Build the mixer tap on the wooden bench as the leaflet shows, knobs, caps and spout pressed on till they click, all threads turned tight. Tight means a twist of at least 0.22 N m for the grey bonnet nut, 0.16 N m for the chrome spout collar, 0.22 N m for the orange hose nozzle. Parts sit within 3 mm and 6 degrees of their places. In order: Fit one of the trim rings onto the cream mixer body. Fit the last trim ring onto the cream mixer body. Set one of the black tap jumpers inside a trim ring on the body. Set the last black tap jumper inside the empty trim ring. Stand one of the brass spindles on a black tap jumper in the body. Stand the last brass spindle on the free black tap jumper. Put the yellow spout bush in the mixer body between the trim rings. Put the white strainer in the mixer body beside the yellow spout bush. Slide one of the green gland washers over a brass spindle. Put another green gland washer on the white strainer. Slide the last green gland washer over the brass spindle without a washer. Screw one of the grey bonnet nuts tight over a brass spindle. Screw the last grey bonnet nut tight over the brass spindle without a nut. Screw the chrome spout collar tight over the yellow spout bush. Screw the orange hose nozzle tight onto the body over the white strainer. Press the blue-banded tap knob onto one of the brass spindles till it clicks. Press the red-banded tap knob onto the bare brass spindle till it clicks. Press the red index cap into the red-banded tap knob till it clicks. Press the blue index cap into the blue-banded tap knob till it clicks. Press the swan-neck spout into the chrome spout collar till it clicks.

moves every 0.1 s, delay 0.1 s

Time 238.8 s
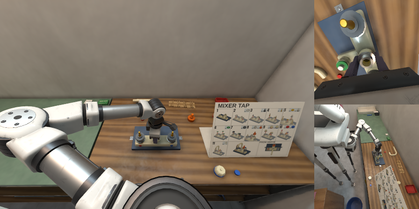C545 R496643331500600501481501402045e424556286 E511545

R500500500500558500500
R500500500500558501500
R500500500500558501500
R500500500499559501500
R500500500500559501500
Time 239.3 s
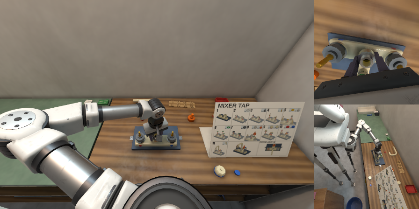C545 R496643331501600501405501469045e423557285 E511545

R500500500500558501500e499504501
R500500500500558501500
R500500500500558501500
R500500500500558501500
R499500500501559501500
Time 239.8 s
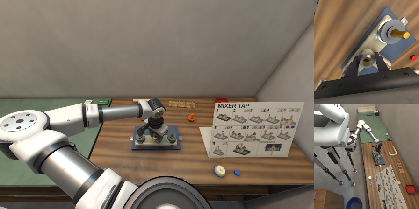C545 R496643331501600500435500576045e423559285 E511545

R499500500501559501500
R499500500501558501500
R500500500501558501500
R500500500501558501500e498503499
R499500500501558500500
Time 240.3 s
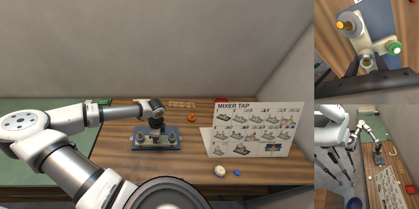C545 R496643331501600500535500594045e423559286 E511545

R499500500501558500500
R499500501501559500500
R500500501500559500500
R500500501500558500500
R500500501500554500500
